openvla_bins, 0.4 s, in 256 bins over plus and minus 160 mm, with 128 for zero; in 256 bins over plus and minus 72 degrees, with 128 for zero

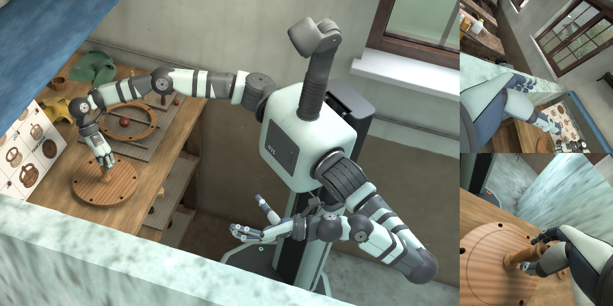R -414 31 1929, -9 69 72, 67 58 -47, 37, tips 13 14 104, 20 64 105, 5 65 105, -8 33 55. L 40 145 1413, -79 -55 28, 62 -68 39, 81, tips 13 10 103, 18 -89 104, 3 -89 105, -11 -90 102. Base. Camera 1553, 9 -69 -72

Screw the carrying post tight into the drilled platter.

128 129 127 128 128 128 88 128 133 128 128 123 128 128 123 128 128 128 128 128 128 128 128 128 128 255 128 128 128 128 128 128 128 128 128 128 128 128 128 128 128
